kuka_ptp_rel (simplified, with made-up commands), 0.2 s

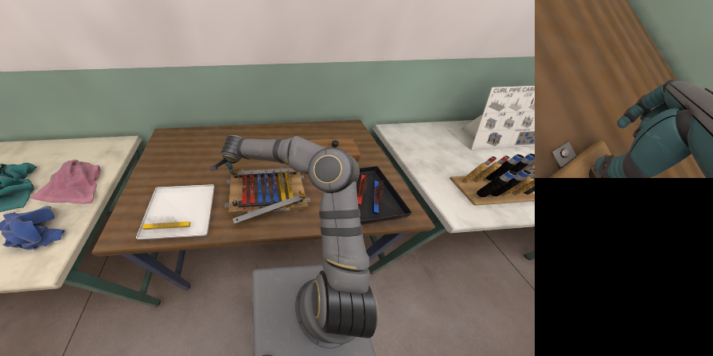R joints 10 51 58 85 -76 42 53, 562 272 62, 0 -1 -100, 94 35 -1, 24, tips 12 14 104, 13 64 106, 6 37 62. Torso joints 508. Base. Head -4 50. Camera 17 154 636, 64 -5 -77, -7 -100 0

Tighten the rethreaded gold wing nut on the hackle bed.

PTP_REL {A1 -1.14, A2 2.39, A3 -0.29, A4 -4.49, A5 0.94, A6 0.73, A7 -3.43}
GRIP(22.5)
